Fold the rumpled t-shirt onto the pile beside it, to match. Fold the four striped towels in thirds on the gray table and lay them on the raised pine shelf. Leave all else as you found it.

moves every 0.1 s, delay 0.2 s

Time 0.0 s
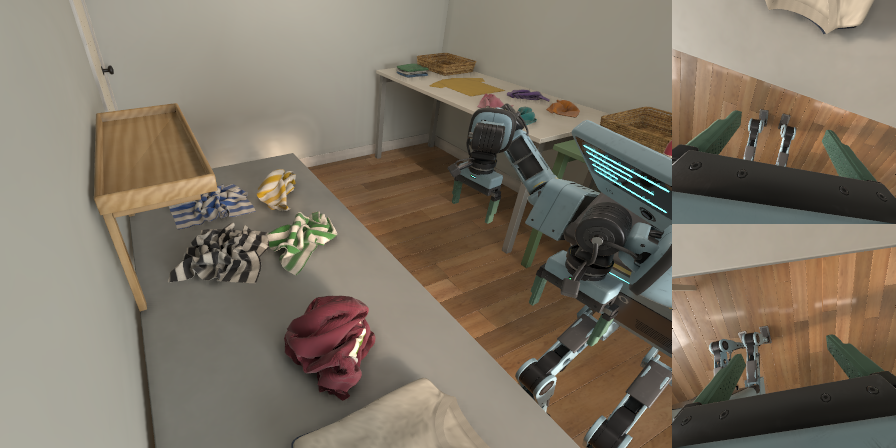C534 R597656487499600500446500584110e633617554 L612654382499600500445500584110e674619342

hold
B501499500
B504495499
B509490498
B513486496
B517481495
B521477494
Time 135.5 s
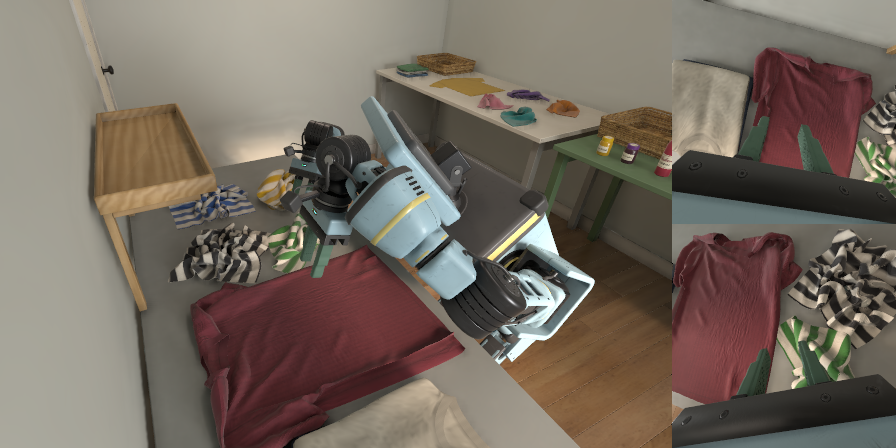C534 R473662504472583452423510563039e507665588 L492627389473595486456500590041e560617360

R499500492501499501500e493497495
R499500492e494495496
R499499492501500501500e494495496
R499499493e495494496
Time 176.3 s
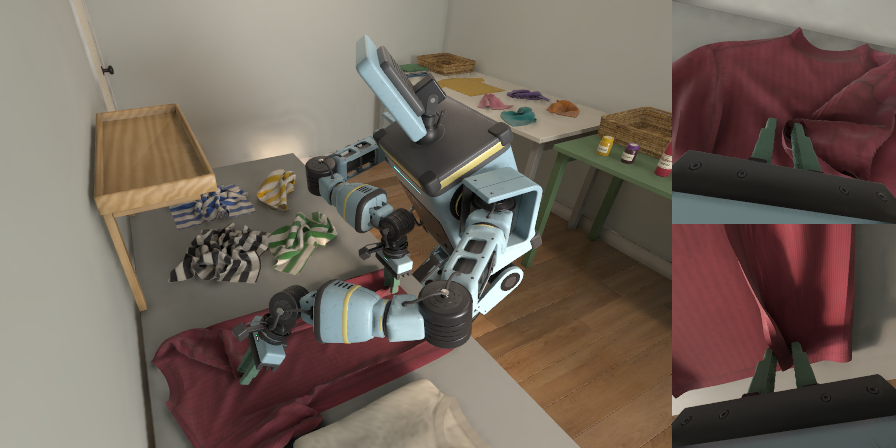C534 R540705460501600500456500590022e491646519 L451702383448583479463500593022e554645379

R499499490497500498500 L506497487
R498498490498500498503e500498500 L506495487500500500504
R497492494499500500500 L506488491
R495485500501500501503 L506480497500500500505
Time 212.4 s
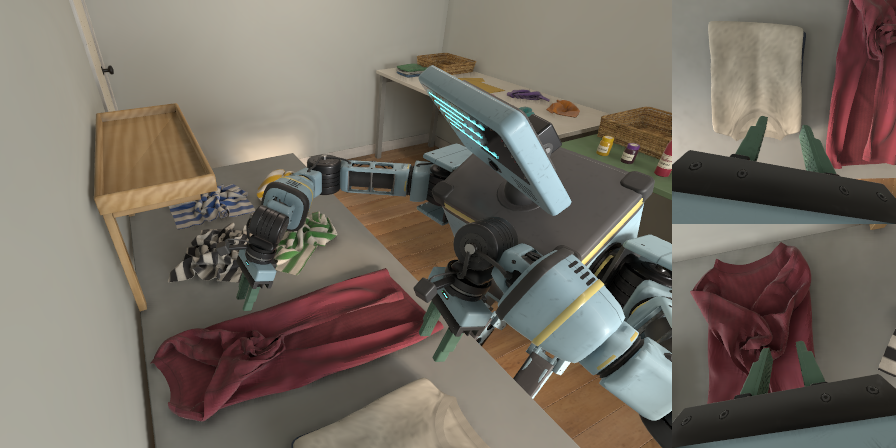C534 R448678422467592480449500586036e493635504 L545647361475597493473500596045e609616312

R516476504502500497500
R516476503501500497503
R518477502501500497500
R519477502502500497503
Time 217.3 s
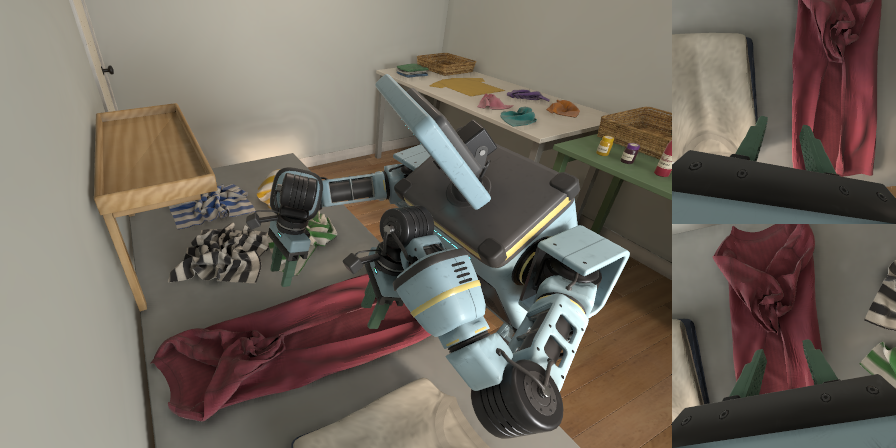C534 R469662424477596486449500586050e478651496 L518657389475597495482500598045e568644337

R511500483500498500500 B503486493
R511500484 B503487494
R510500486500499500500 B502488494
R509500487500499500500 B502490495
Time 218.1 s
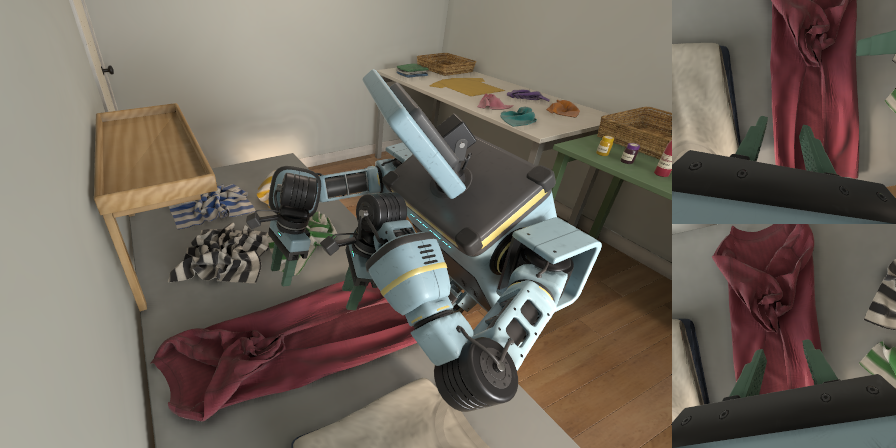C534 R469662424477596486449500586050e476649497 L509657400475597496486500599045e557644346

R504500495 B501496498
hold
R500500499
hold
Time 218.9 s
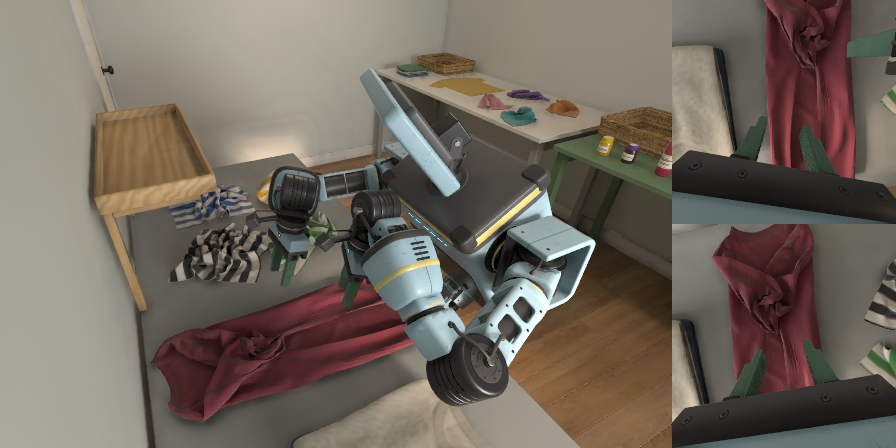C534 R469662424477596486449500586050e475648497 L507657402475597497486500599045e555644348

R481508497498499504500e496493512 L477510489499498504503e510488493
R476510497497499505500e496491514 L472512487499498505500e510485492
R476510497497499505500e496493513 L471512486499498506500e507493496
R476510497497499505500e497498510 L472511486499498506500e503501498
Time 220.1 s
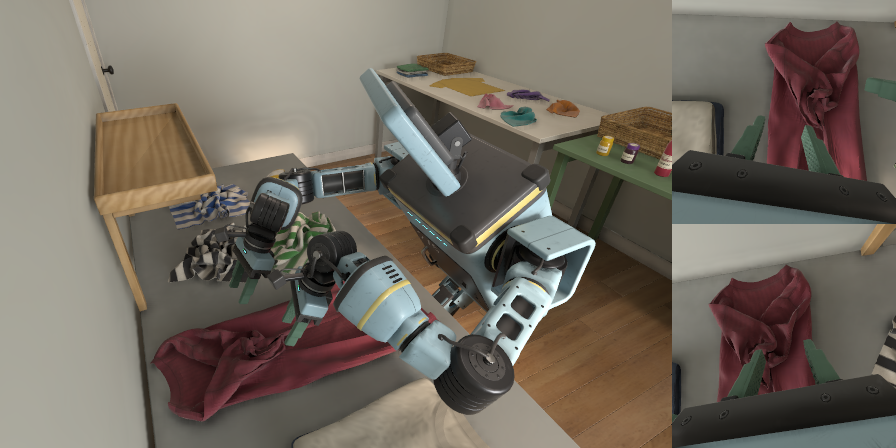C534 R442673420460588474447500585053e473649506 L475671385456589489478501598051e557645347

R476509496496500505500 L473512486499498506500
R477510496496500505500 L472511486498498506500e494504505
R477510497497499505500 L472511487498498506503
R477509497497499505500e500503501 L472511486499498505500
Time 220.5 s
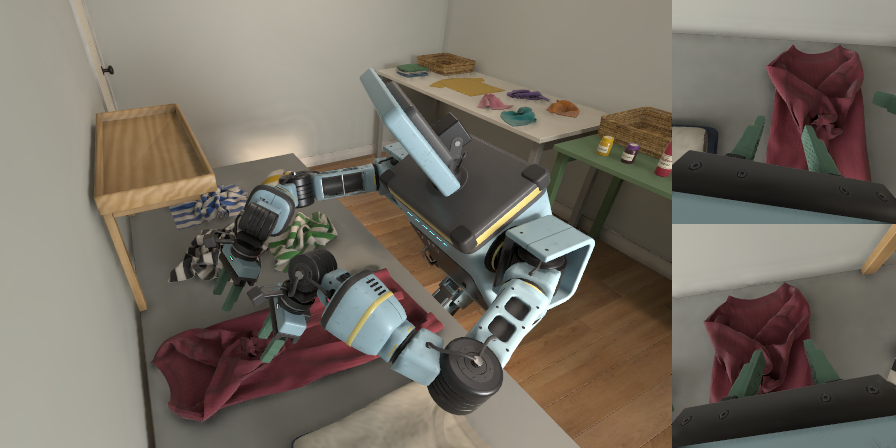C534 R431677418454583470446501584053e473653507 L463676379450585486475501597051e554648349

R477509496497499505500 L472511486499498505500
R476509497497499505500 L472511486499498506500
R477510497497499505500 L472512486499498506500
R477509496497500506500 L472512486499498506500
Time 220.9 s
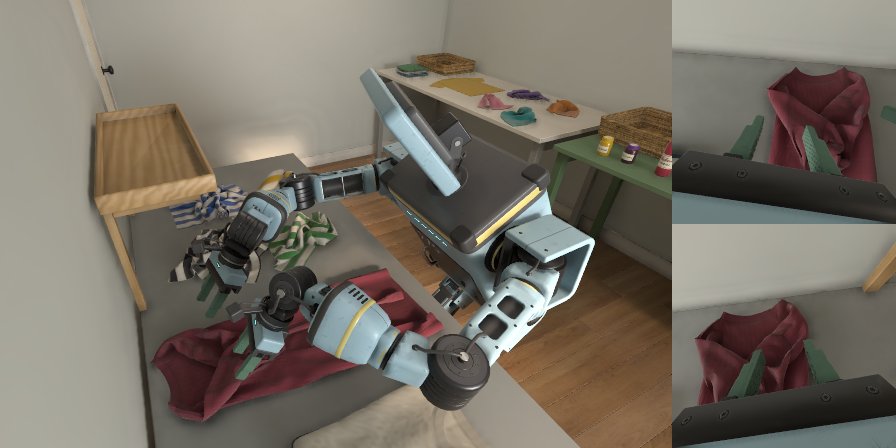C534 R421681417448578466445500583053e473655507 L451681373444581483472501596054e551651352

R478509496497500505500 L474511487499498505500
R486506498498499503500 L484507492
hold
hold
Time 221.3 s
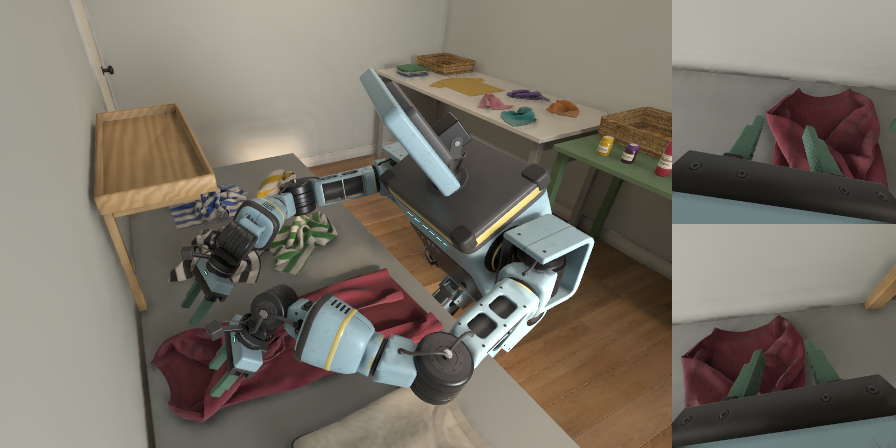C534 R412685415444574462444500583053e474657505 L441685368439577481470500595054e547654356

L501499500
hold
hold
R491509497500501500504 L492509495500500501504
R483518494500501500506 L485519489500500501506
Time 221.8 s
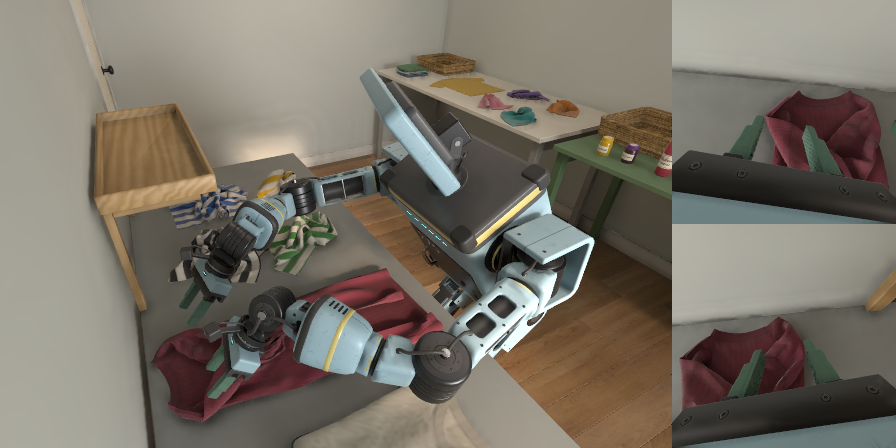C534 R412685415444573462444500583053e474657506 L441685368439577481470500595054e547654356

R481523492500500500500 L483524488
R484521494500500500503 L485521489
R488519496 L489519493
R491518497 L492518494e496504507
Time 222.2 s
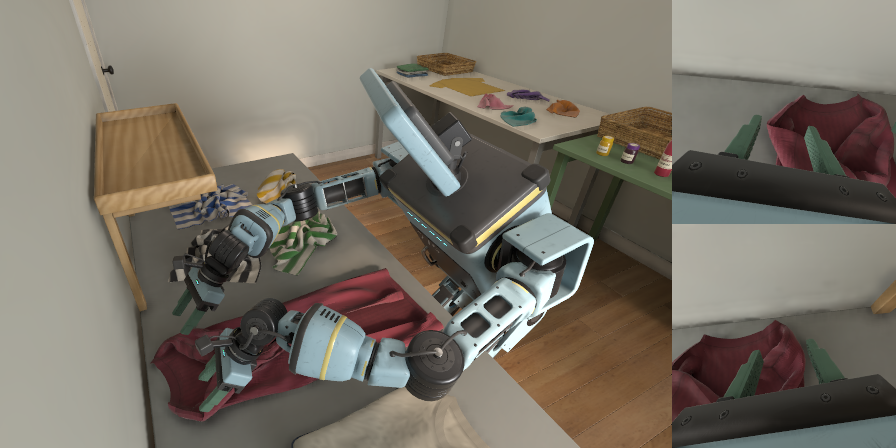C534 R406692413443573462445500583062e476660499 L435692363439577481470500595060e544658361

R494518497 L494517497
R497518498 L496517498499500501503
R498516499 L498517499
R498515499 L499516500500500500500
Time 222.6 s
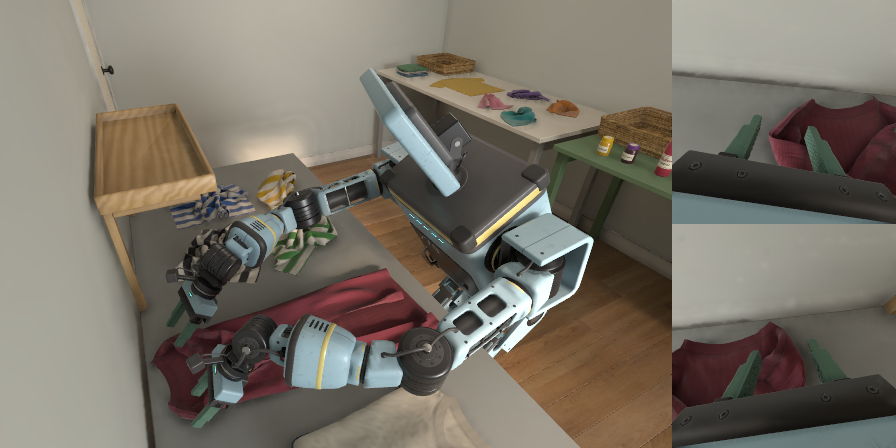C534 R402700411443573463445500583062e478663495 L432700361439577481470500595060e542660364

R499512499 L499512499
R500508499 L499507499
R500504500 L500504500
R500503501500500500500
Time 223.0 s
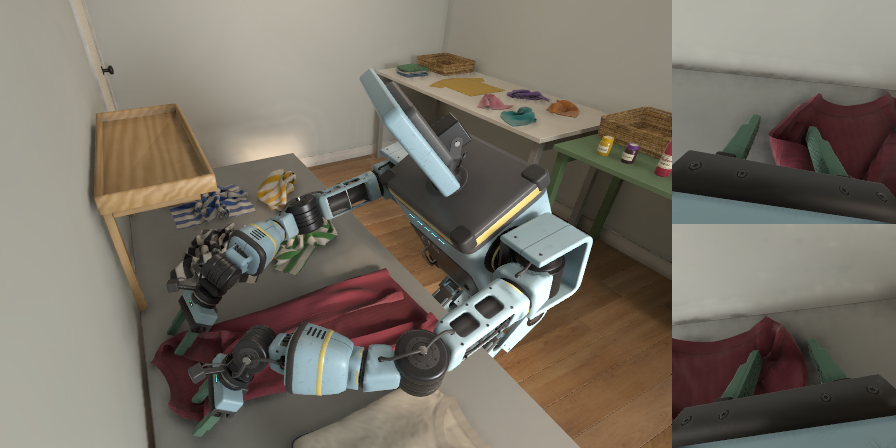C534 R402706411443573462445500583062e479665493 L431706361438576480470500595063e542663365

hold
R500503500500500500487 L499500499500500500487
hold
L500500500
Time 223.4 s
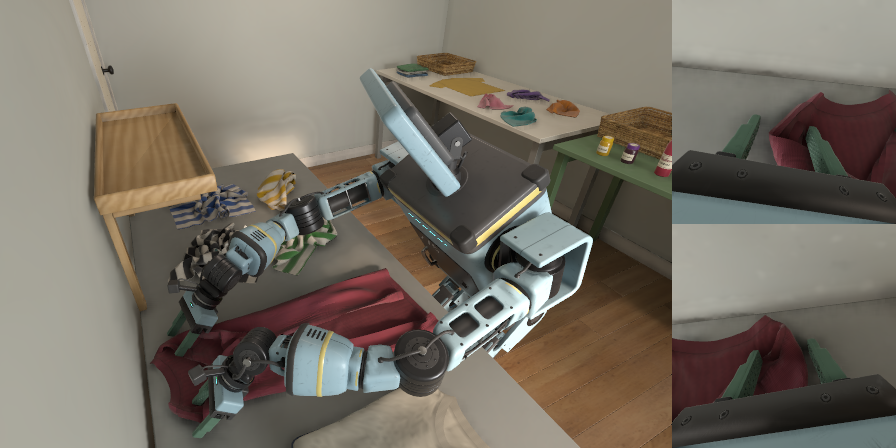C534 R402706411443573462445500583062e479665494 L431707361438576480470500595063e542663365

R499503502
hold
hold
R499503501501500499490 L500500500500500500487
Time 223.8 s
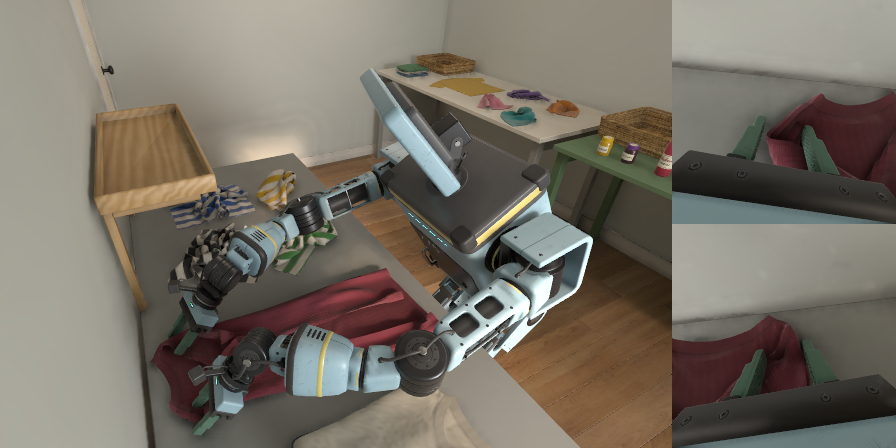C534 R402706411443573462445501583049e479665494 L431707361438576480470500595050e542663365

R499503501501500499490
R499503502501500500490
R499503502501501500496
hold
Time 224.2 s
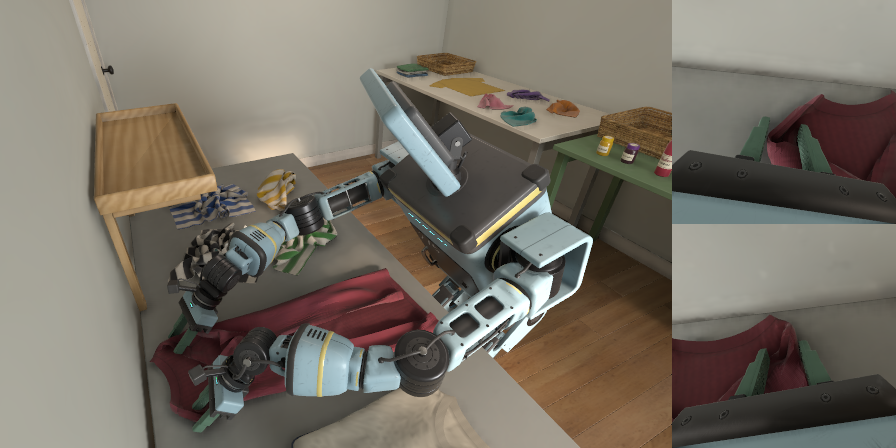C534 R402706411444573461444501583039e479665494 L432706361438576480470500595037e542663365

hold
L499501500
R499503502501500500490 L499501500500500500488
hold
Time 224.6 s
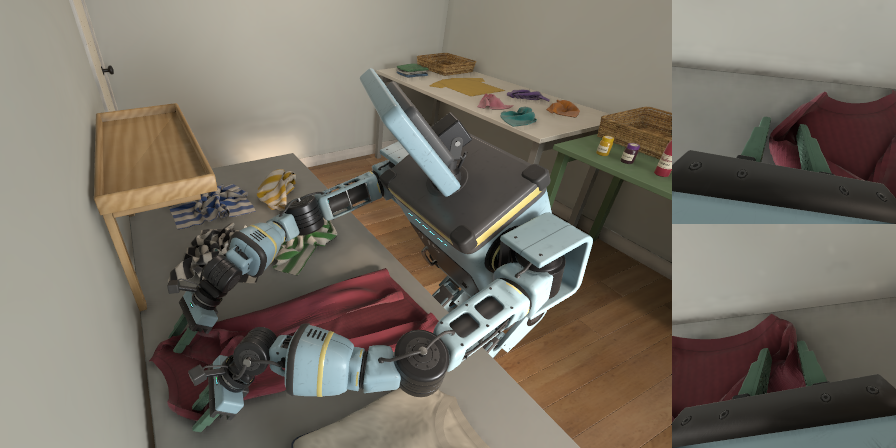C534 R402706411443573462445501583036e479665493 L431707361438576480470500595037e542663365

R499503502501500500497
hold
hold
hold
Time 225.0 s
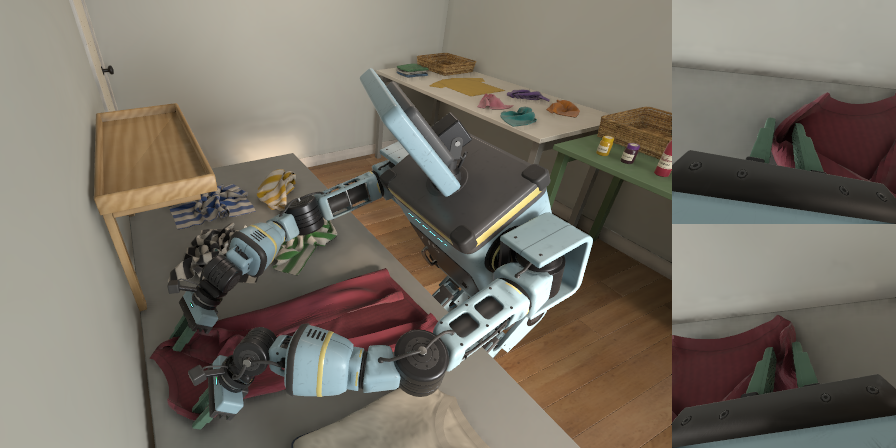C534 R402706411443573462444500583023e479665494 L431707361438576480470500595025e542663365

R499503502500500500490 L500500500500500500490
L500500500500500500490
R499503502501501499497 L500500500500500500490
L499500500500500500497
hold
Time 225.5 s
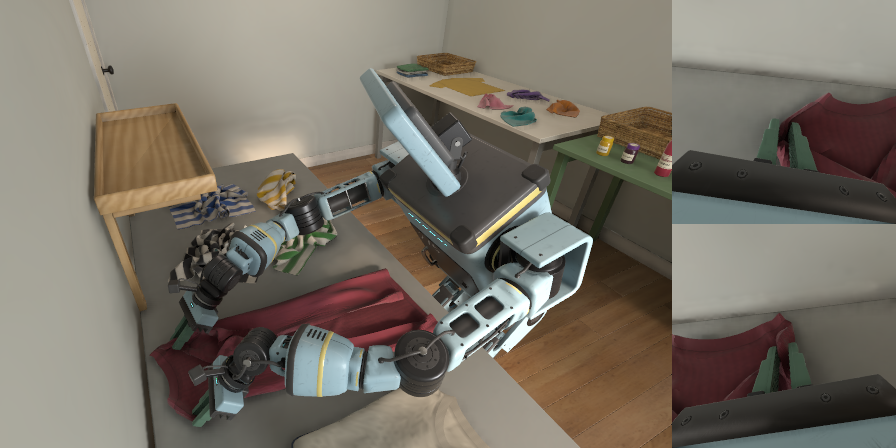C534 R402706411443573462445501583012e479665494 L431707361438576480470500595014e542663365

hold
R500503501500500500494 L500500500500500500494
R500503501500500500494 L500501500500500500494
L500501499
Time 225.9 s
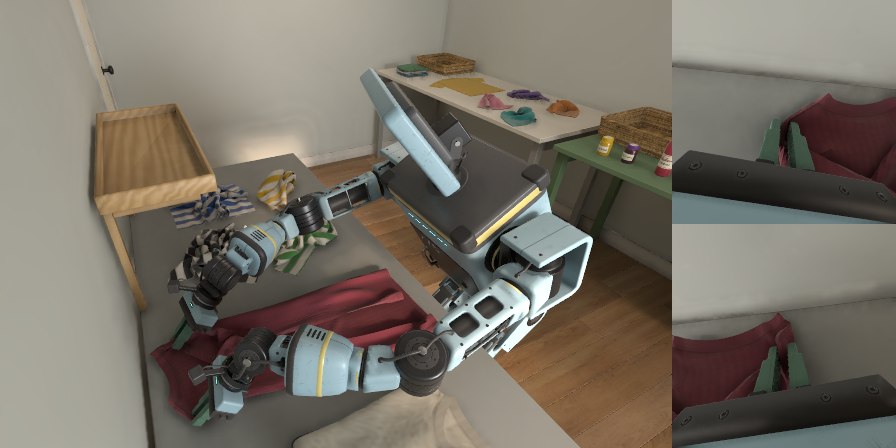C534 R402706411443573462445500583005e479665494 L431706361438576480470500595004e542663365

hold
hold
R500503500501500499490
hold
hold
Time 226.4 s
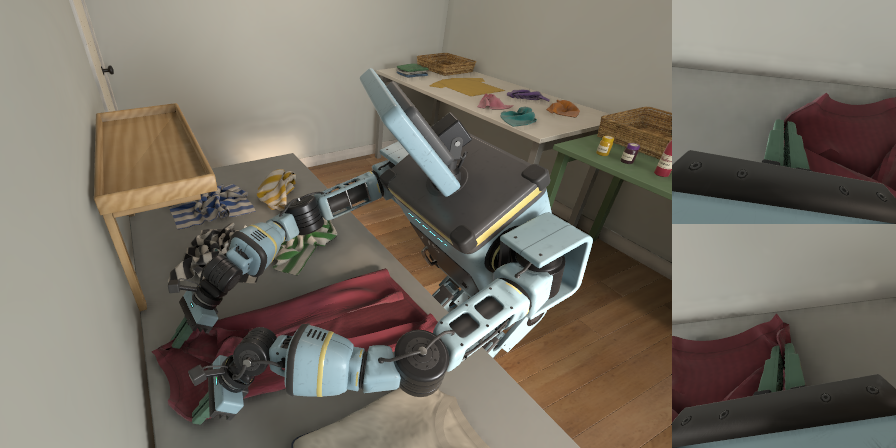C534 R402706411443573462445500583004e479665494 L431707361438576480470500595004e542663365

R499503501
R499503501500500500500e499497501
hold
hold
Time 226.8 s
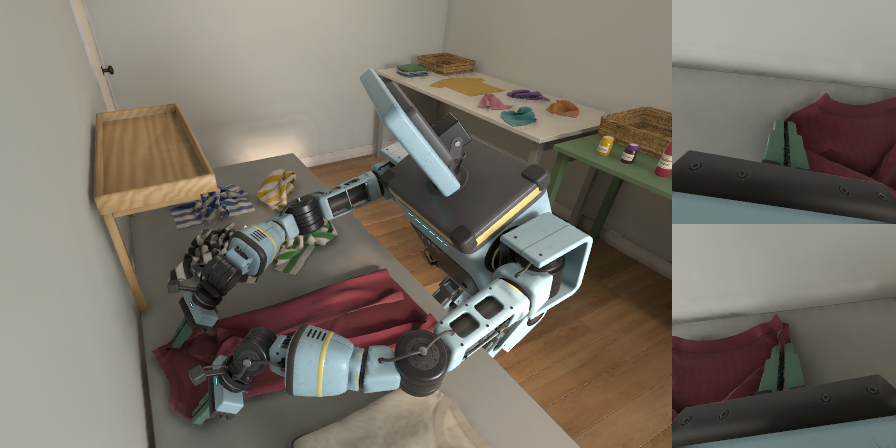C534 R402706411443573462445500583004e479665494 L431707361438576480470500595004e542663365

hold
hold
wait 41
R504494503 L504491502
R507485506 L508482503500500499500
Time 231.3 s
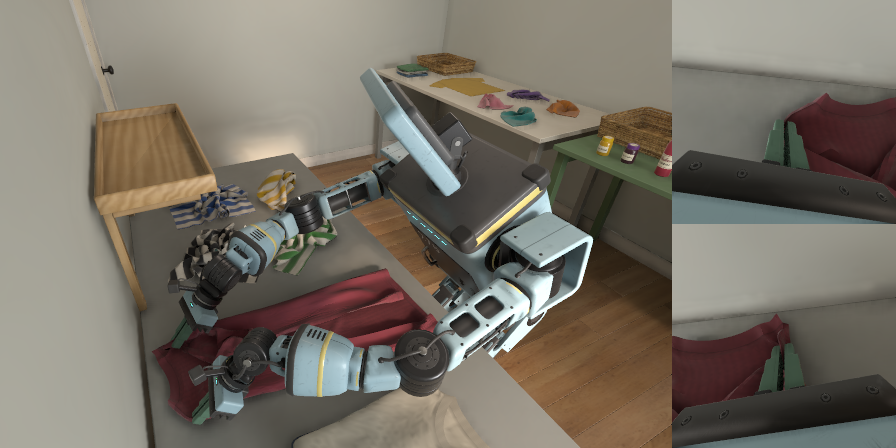C534 R402706411443573462445501583004e479664494 L431707361438576480470500595004e542663365

R509478506 L510476504
R509477506 L510477505
R509477506 L510477504
R509478506 L510478504e505488490
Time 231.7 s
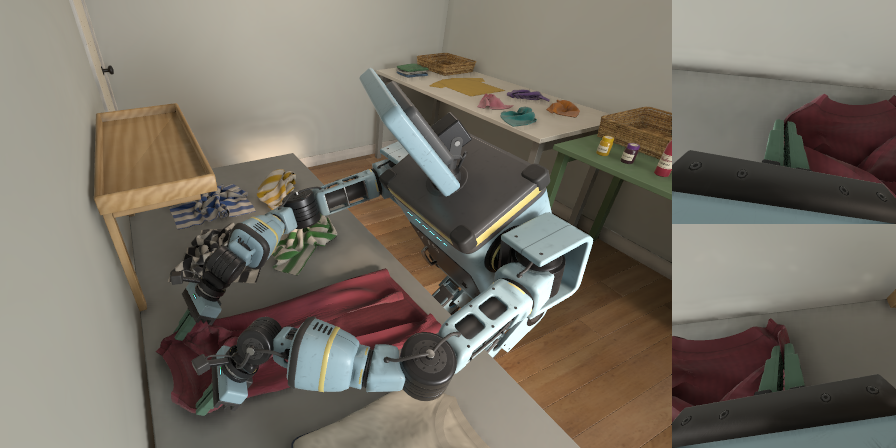C534 R405698413443573462445500583004e476662500 L435698362439576480470500595004e545660360

R508478506501500500500 L510478504
R508478506 L509477504
R509479506 L509478504501499499500
R509481505 L509479503
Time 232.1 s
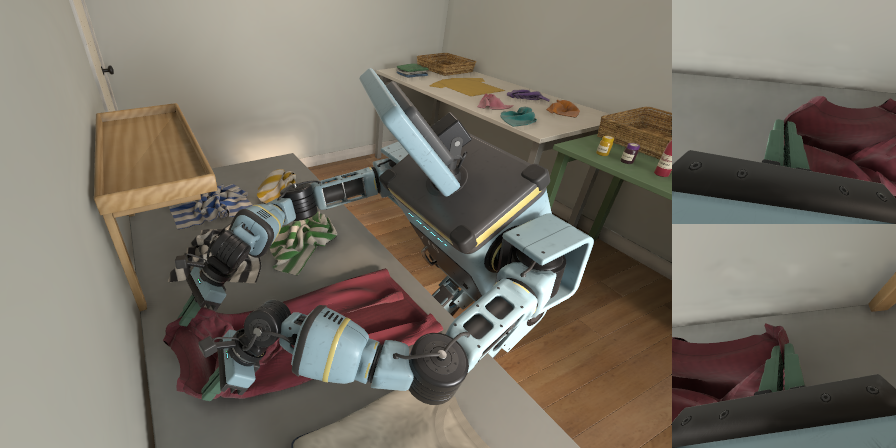C534 R409688416443573462445500583004e474659505 L439688364439576480470500595004e547655356

R505487503 L506487502
hold
hold
hold
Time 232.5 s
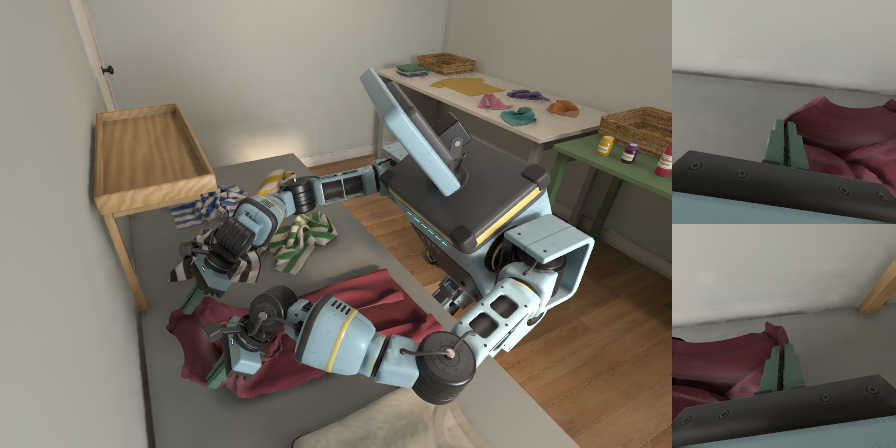C534 R412683417443573463445500583004e473657507 L442682365439577480469500595004e548653355

R500500501
hold
hold
hold
hold
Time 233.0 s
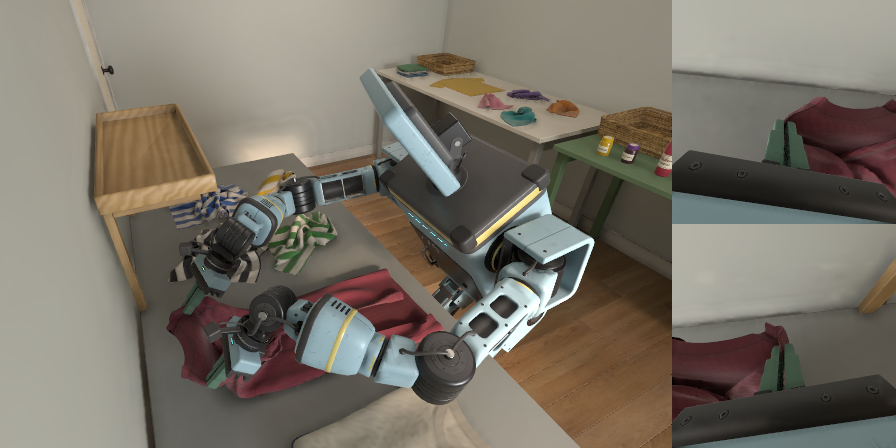C534 R411683417443573462445500583004e473657507 L442682365439577480469500595004e548653355

R510492505e498496510 L510493504499500501500
R520484510499500501500e496494520 L520486508499501502500
R524480513499500502500e496494522 L525482510499501503500
R524481512499500502500e497495519 L525483510499500503500
R523481512e498495518 L524484509499500503500
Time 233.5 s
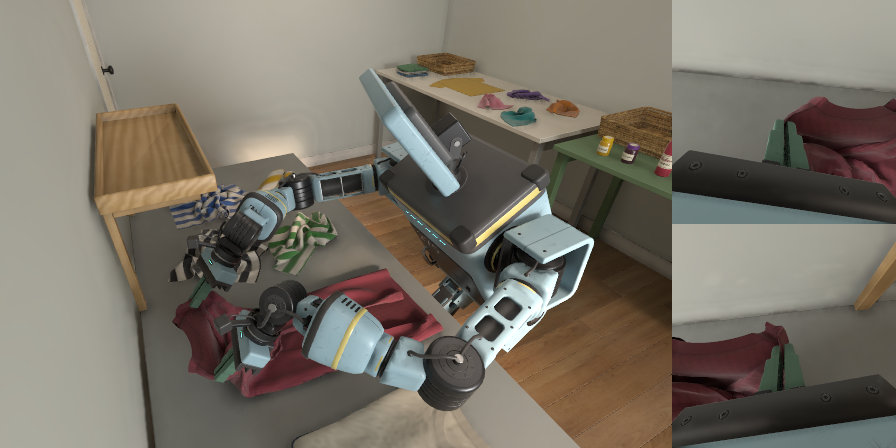C534 R418678421442572462445500583004e472655514 L449678368437575480470500595004e552652350

R523482512499500501500e498495516 L524484509499500503500
R524481512499500501500e499495516 L525483510499500502500
R524482513499500502500e499494514 L524483510499500502500
R523481512499500502500 L523483510499500503500
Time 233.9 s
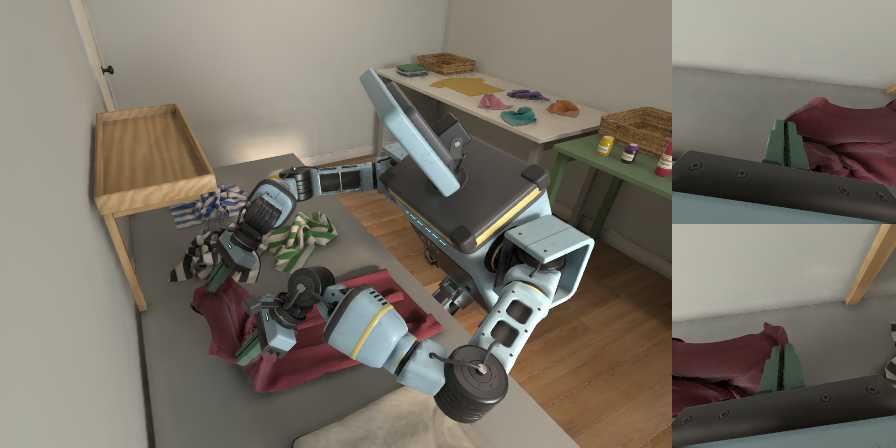C534 R429670426441570460445500583004e471653521 L459671373434572479470500595004e558650345

R523483512499500501500 L524485509499500503500e512492491
R523481512499500501500 L524483509
R524481512499500502500 L524483510499500502500
R523481513 L524483510499500503500
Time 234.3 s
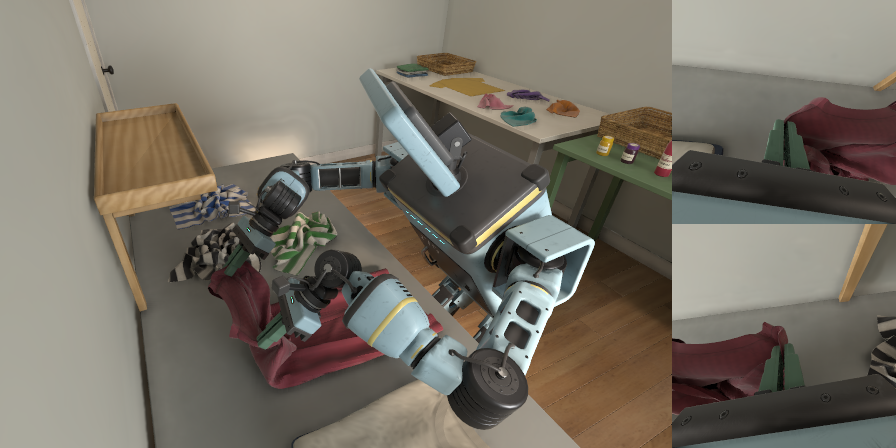C534 R439662431439568459444500583004e471651526 L469663377431569478470500595004e563647342

R523482512499500501500 L524484509499500503500
R523481512499500502500e500490508 L524484509499500502500
R521483512e500489507 L522484509499500502500
R513489508e500493504 L514490505
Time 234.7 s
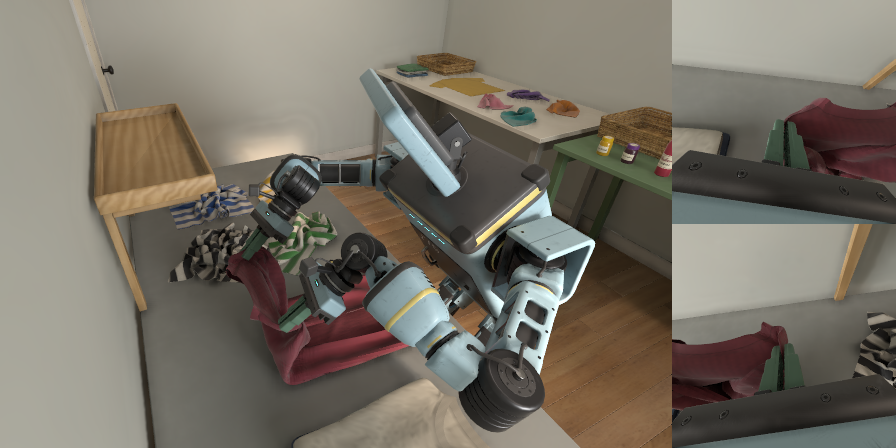C534 R449654437437565458444500583004e471647530 L480656382428565477470501595004e567644339

R505496502e500497501 L505497501
hold
hold
hold
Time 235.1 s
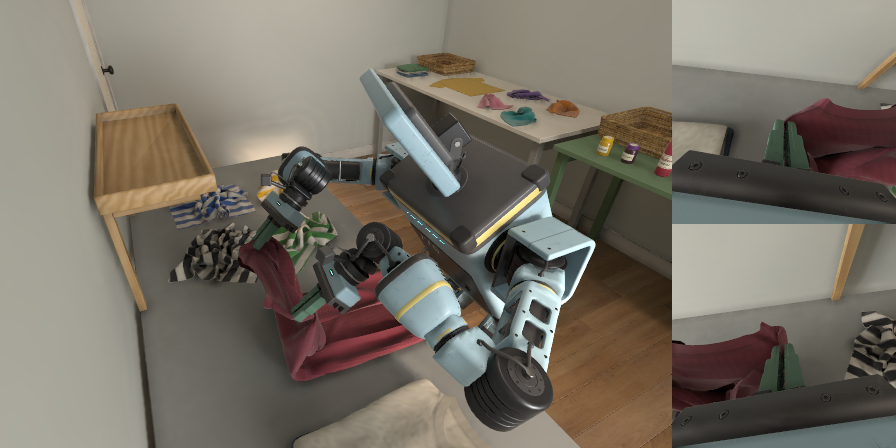C534 R453651438437565458444500583004e471645531 L483654383427564476470501595004e568643339

B499500500
B490500500
B476500500
B461500500
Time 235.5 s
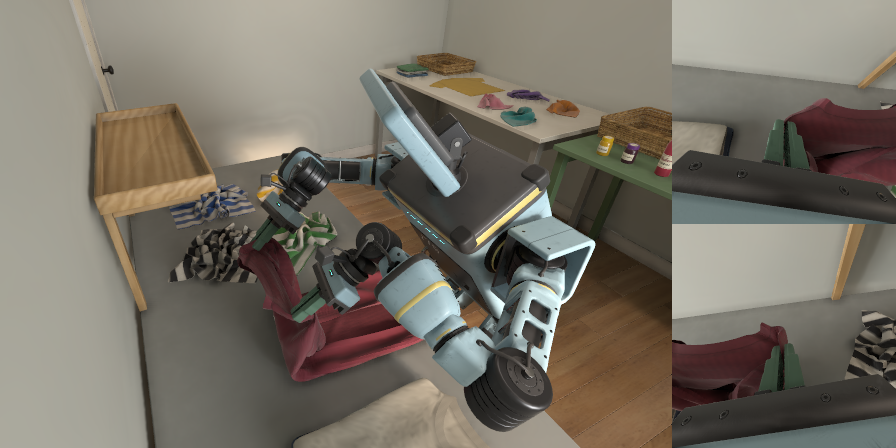C534 R453652439437565458444500583004e472645531 L484654383427565477470501595004e569643340

L505497502500500501500 B449500499
L503498501 B443501499
B444501500
B450500500
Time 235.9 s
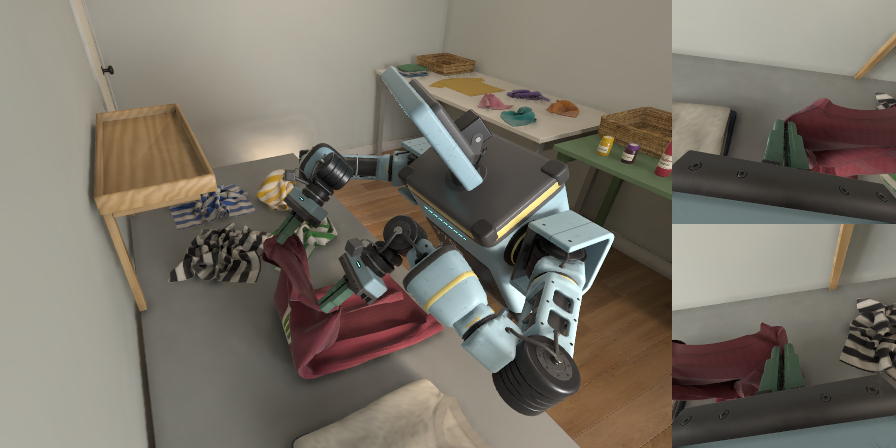C534 R472651448437565458445500583004e490645540 L502654393427564477470500595004e587643348

R498501500 B461500500
B475500499
R497502499500500500500
hold
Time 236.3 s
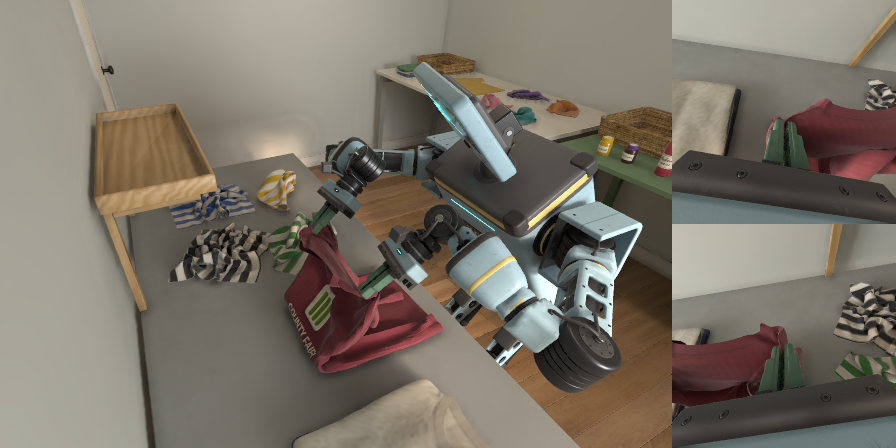C534 R488651456436565458445500583004e506645548 L519653401427564477470500595004e603643356

hold
hold
hold
hold
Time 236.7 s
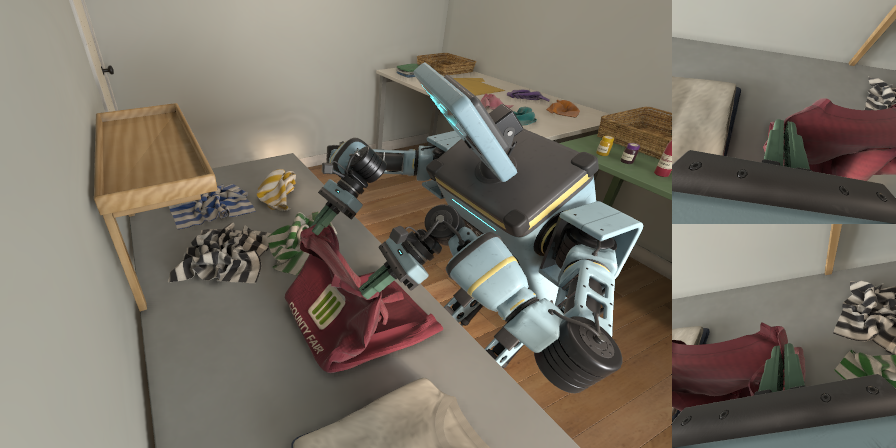C534 R487651455437565458445500583004e506646548 L517654400427564477470500595004e603643356

hold
hold
hold
hold
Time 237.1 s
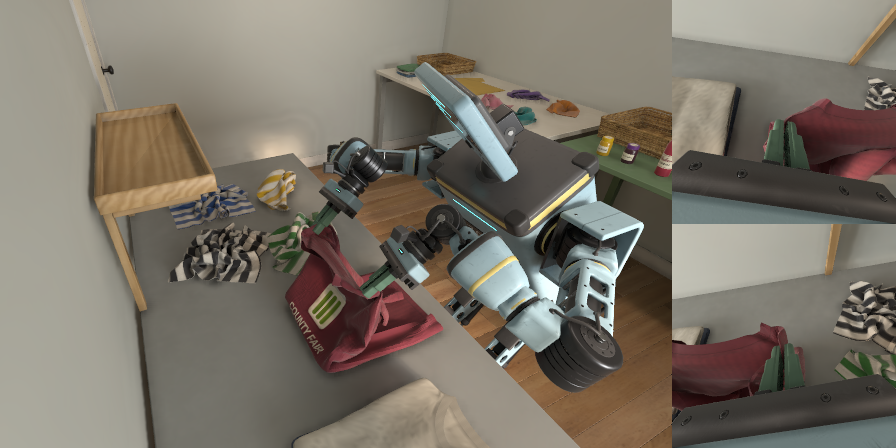C534 R487651456437565458445500583004e506646548 L518654400427564477470500595004e603643356

R500500500 L500500500
hold
hold
hold
